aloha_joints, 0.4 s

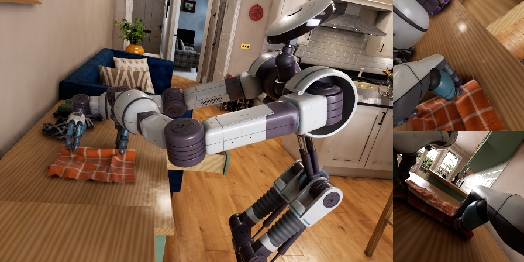R joints 87 18 -36 31 112 -85 -94, 913 -134 862, 2 58 -81, 3 81 58, 0, tips 20 45 154, 31 61 155, 4 59 154. L joints 99 13 -80 80 78 -79 -25, 715 -129 862, 0 37 -93, 1 93 37, 0, tips 21 -45 153, 31 -63 155, 4 -57 153. Torso joints 441. Base. Camera 676 1051 1436, -21 -91 -35, -97 17 15
[1.728, 0.224, -1.399, 1.403, 1.369, -1.380, -0.436, 0.00, 0.021, -0.045, 0.153, 0.031, -0.063, 0.155, 0.004, -0.057, 0.153, 1.527, 0.319, -0.627, 0.536, 1.963, -1.491, -1.640, 0.00, 0.020, 0.045, 0.154, 0.031, 0.061, 0.155, 0.004, 0.059, 0.154, 0.441, 0.000, 0.000, 0.000]

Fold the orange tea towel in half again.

[1.738, 0.211, -1.414, 1.393, 1.376, -1.366, -0.430, 0.00, 0.026, -0.083, 0.136, 0.028, -0.037, 0.142, 0.007, -0.048, 0.148, 1.540, 0.320, -0.630, 0.514, 1.959, -1.507, -1.653, 0.00, 0.027, 0.086, 0.135, 0.028, 0.036, 0.142, 0.007, 0.049, 0.147, 0.441, 0.000, 0.000, 0.000]
